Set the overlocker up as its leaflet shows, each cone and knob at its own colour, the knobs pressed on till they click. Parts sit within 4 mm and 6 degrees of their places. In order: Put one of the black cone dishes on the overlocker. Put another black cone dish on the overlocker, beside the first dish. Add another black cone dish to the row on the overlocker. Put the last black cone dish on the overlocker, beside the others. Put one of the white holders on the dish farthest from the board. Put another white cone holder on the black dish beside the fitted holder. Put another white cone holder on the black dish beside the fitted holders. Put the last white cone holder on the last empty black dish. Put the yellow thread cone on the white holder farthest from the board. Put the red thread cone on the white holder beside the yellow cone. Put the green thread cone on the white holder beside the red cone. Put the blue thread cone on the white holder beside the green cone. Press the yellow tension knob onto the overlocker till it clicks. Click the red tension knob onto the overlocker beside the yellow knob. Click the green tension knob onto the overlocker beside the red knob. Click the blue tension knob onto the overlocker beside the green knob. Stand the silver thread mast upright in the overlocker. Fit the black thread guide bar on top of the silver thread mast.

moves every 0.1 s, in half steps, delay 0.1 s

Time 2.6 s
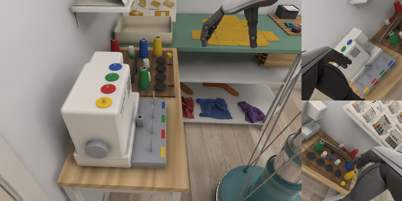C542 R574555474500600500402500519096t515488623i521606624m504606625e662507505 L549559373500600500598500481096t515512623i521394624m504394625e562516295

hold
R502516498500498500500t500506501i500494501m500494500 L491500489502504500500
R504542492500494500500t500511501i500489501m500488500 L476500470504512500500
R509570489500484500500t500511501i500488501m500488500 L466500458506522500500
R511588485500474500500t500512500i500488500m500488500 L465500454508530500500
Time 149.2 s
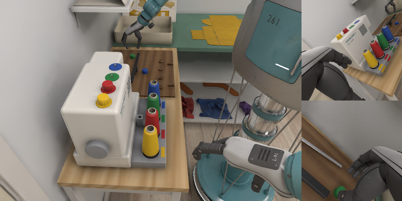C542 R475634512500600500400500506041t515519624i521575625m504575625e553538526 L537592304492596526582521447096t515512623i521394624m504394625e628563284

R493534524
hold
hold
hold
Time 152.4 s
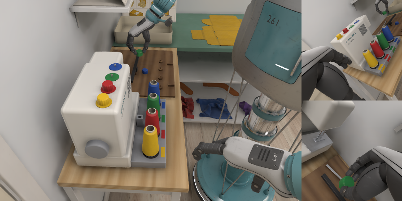C542 R488605448499600501401499484022t515528624i521564625m504564625e544549518 L537592304492596526582521447096t515512623i521394624m504394625e628563284

R506444404500488500500
R502442404500488500500
R500442406498490500500
R494446405498490500500
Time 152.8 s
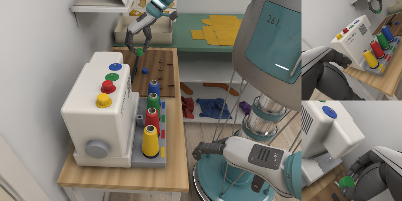C542 R489594430499600501403500476022t515528624i521564625m504564625e537557507 L537592304492596526582521447096t515512623i521394624m504394625e628563284

R488448405500492500500
R480454403500494500500e450500399
R472460400
R466468402
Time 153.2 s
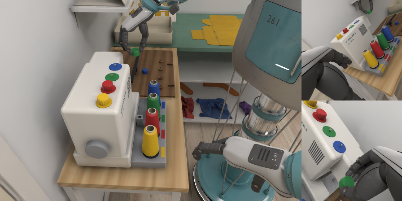C542 R485584410500600500404500471022t515528624i521564625m504564625e526560487 L537592304492596526582521447096t515512623i521394624m504394625e628563284

R462476402
R456484401
R454492403
R457496415
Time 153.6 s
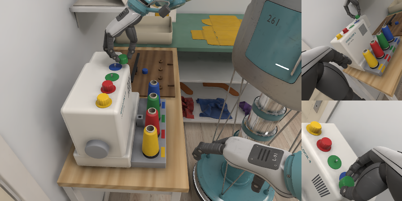C542 R477579389500600501404500471022t515528624i521564625m504564625e520557465 L537592304492596526582521447096t515512623i521394624m504394625e628563284

R466500434
R480502465
R491502489
hold
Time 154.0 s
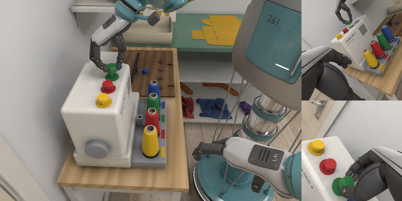C542 R471579377500600501404500471022t515528624i521564625m504564625e519553450 L537592304492596526582521447096t515512623i521394624m504394625e628563284

hold
hold
R500506498
R498512500
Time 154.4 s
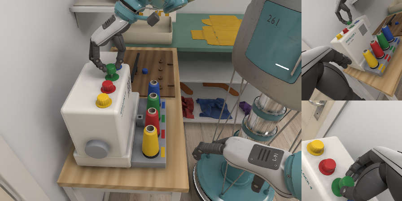C542 R471579377499600500404500471022t515528624i521564625m504564625e519554450 L537592304492596526582521447096t515512623i521394624m504394625e628563284

R498516500
R500514500
R500514500
R500514500
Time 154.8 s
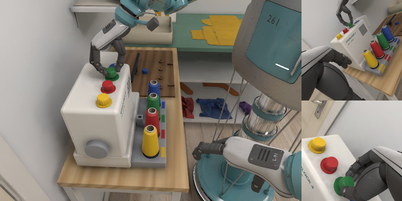C542 R471583377499600500404500471022t515528624i521564625m504564625e519555450 L537592304492596526582521447096t515512623i521394624m504394625e628563284

R500510500
hold
hold
R500508500t504528490i499482493m501491497
R500514502t505536484i499476490m501488495
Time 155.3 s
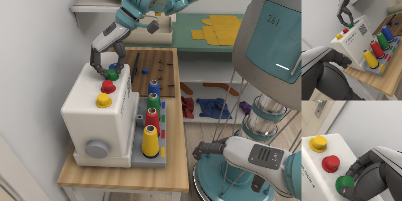C542 R471584377499600500404499471022t515528624i521564625m504564625e520556450 L537592304492596526582521447096t515512623i521394624m504394625e628563284

R500520502t505537484
R498526502i499476490m501487495
R498532504502500498500
R498534504
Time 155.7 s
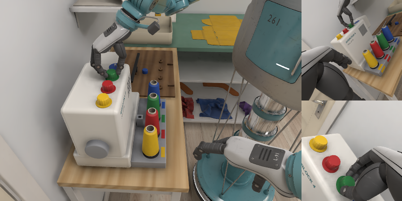C542 R471584377499600499404498471021t515528624i519564625m504564624e520557451 L537592304492596526582521447096t515512623i521394624m504394625e628563284

R498534506t505538483
R498530508
R498518506
R498506506e496494502
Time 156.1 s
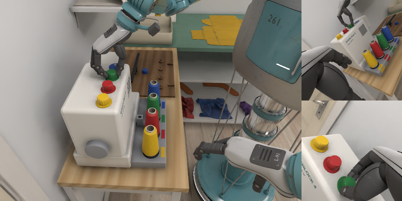C542 R471585376498600499405498470021t515528624i516563624m504564624e520557450 L537592304492596526582521447096t515512623i521394624m504394625e628563284

R500498504e496490502
R500492504
R500490504
hold
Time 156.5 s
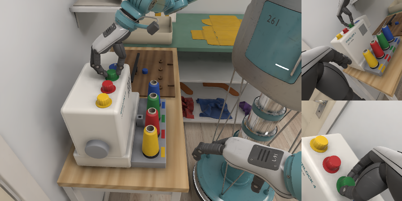C542 R471584377500600500404500471021t516528624i516564624m504564625e519555450 L537592304492596526582521447096t515512623i521394624m504394625e628563284

hold
R500494504t501520494i503487496m500493498
R500496504t499500500i500499500m500499500
R500498502t500499500i499501500m500501500
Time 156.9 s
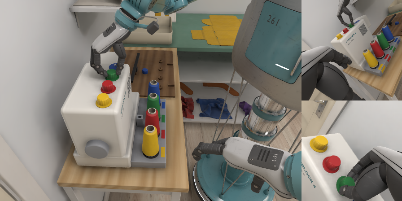C542 R471584377500600500404500471022t517528624i516564625m504564625e519555450 L537592304492596526582521447096t515512623i521394624m504394625e628563284

R500500502t499499500i499501500m500502500
R500498502t500499499i499501499m500502499
R500494504t500498499i499502499m500502499
R507476516t499491500i501509500m500508500
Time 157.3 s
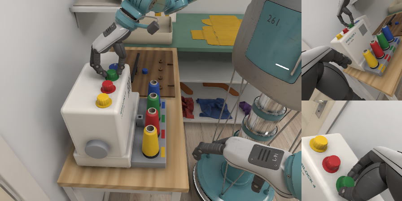C542 R471584377500600500404500471027t517525624i516567625m504567625e519555451 L537592304492596526582521447096t515512623i521394624m504394625e628563284

R518460533500498500500t499493500i502510500
R532466560500490500500
R541486585500482500500t499499500i503501501
R544506599500478498500i503499501
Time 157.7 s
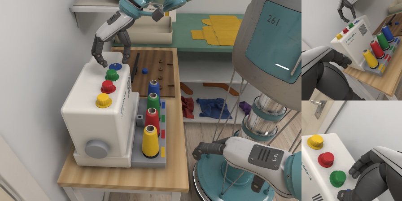C542 R474578384499600500405499468042t516518624i517576625m504574625e519555458 L537592304492596526582521447096t515512623i521394624m504394625e628563284

R544518601500474498500
R542530597500470498500t500501500
R538540595502468498500i501499500e544498625
R532550594502466498500e553486623
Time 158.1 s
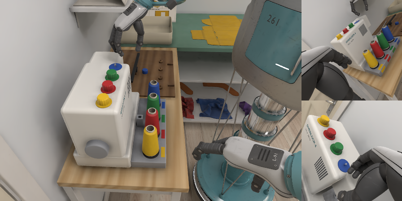C542 R485582407499600500414499449042t515518624i520575625m504575625e526558489 L537592304492596526582521447096t515512623i521394624m504394625e628563284

R528556592500466498500
R527560590500464498500
R523562588500464500500
R521566585500466500500
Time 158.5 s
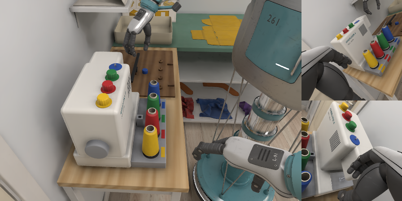C542 R490592424499600500428500431041t515519624i521575625m504575625e536554507 L537592304492596526582521447096t515512623i521394624m504394625e628563284

R519568585500466498500
R515570585500466498500
R509570585500466500500
R505572582500468500500
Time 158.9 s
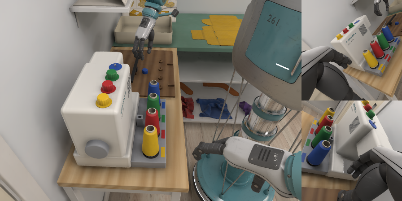C542 R494608444499600500450500414041t515519624i521574625m504575625e548542522 L537592304492596526582521447096t515512623i521394624m504394625e628563284

R503574582500470500500
R499574580500470500500
R497576580500474500500
R495576578500480500500
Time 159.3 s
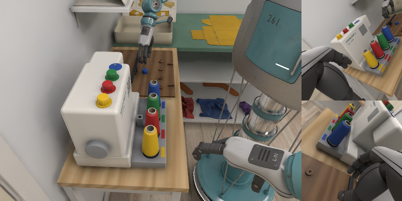C542 R495622459499600500467500406041t515519624i521574625m504575625e550542523 L537592304492596526582521447096t515512623i521394624m504394625e628563284

R491572578500486500500
R490562568
R491548552
R492526530
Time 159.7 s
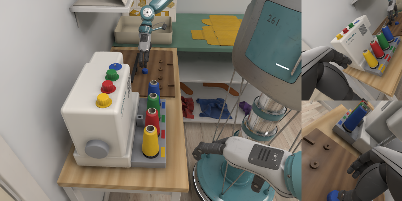C542 R493637475500600499477499403041t515519624i521574625m504575625e551550522 L537592304492596526582521447096t515512623i521394624m504394625e628563284

R497510510
hold
hold
hold
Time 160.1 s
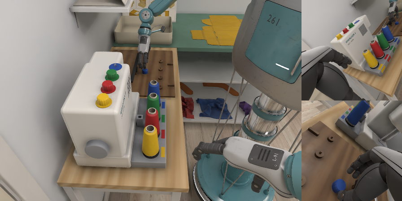C542 R492640479500600499477499403041t515519624i521574625m504575625e551552521 L537592304492596526582521447096t515512623i521394624m504394625e628563284

R500520498t500502500i500497500m500497500
R500538496t500504500i500495500m500495500
R500540494t500504500i500495500m500495500
R500528498t500504500i500495500m500495500
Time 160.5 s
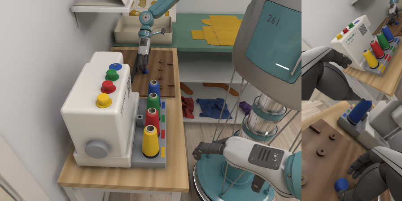C542 R492644478500600499477499403037t515520624i521572626m504572625e551556519 L537592304492596526582521447096t515512623i521394624m504394625e628563284

R500516500t500503500i500495500m500495500
Rt500503500i500495500m500495500
R498502500t500503500i500494500m500495500
Rt500504500i500494500m500495500
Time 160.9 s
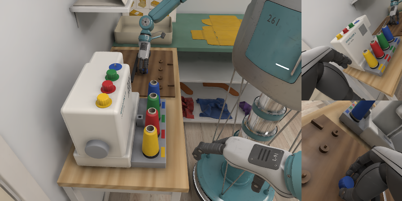C542 R492648478500600499477499403027t515524624i521566626m504566625e550559517 L537592304492596526582521447096t515512623i521394624m504394625e628563284

Rt500501500i500499500m500499500
R500496498t500508498i500495498m501498499
R503476488t501516496i499491497m501496498
R504452472t501520494i499488495m500494497
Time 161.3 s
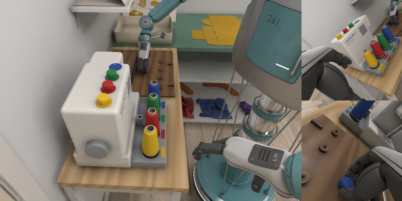C542 R492648478500600499477499403024t515524624i521563626m504564626e550559517 L537592304492596526582521447096t515512623i521394624m504394625e628563284

R507432450t502519495i499488496m500494497
R508424432500502500500t502520495i499487496m500492497
R509422422500510500500
R507424420500518500500m501493498
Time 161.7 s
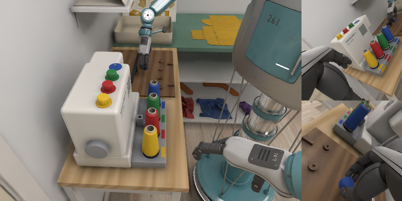C542 R494635468499600500477500403022t515526624i521563625m504563625e550550521 L537592304492596526582521447096t515512623i521394624m504394625e628563284

R505424420498524500500
R503424420498528500500
R501426420498530498500
R497426420498532498500
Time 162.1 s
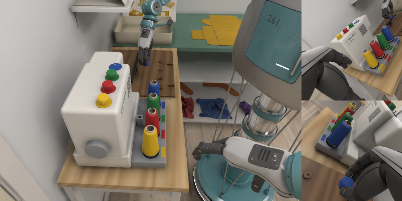C542 R495619452499600500462500408022t515526624i521563626m504563626e548544522 L537592304492596526582521447096t515512623i521394624m504394625e628563284

R491426419498534500500
R487426419498536500500e464528464
R481428419500536500500e453534449
R477430418500536500500
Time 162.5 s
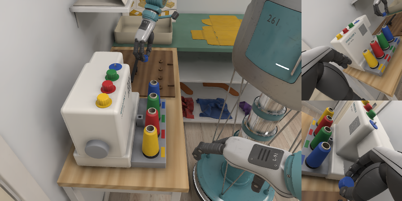C542 R493603435499600500441499419022t515526624i521563626m504564626e543548517 L537592304492596526582521447096t515512623i521394624m504394625e628563284

R471434416500534500500
R467438416500532500500
R463444416500532500500
R459450413500530500500
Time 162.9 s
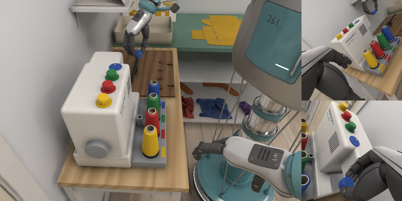C542 R487589417500600500423500437022t515526624i521563626m504564626e531556500 L537592304492596526582521447096t515512623i521394624m504394625e628563284

R453458413500526502500
R449466415500522502500
R450482427
R457494443500504502500
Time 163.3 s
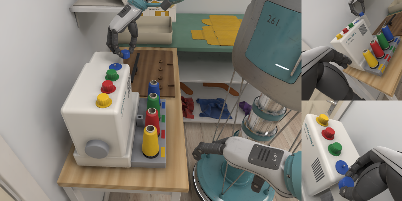C542 R477580399500600500412500453022t515526624i521563626m504564626e521556476 L537592304492596526582521447096t515512623i521394624m504394625e628563284

R476500468
R491500489
hold
R500502502
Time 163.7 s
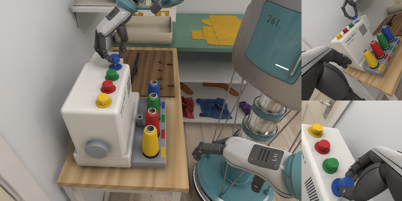C542 R472579391499600500411499455022t515526624i521563626m504564626e519555467 L537592304492596526582521447096t515512623i521394624m504394625e628563284

hold
hold
R500506500
R500512498
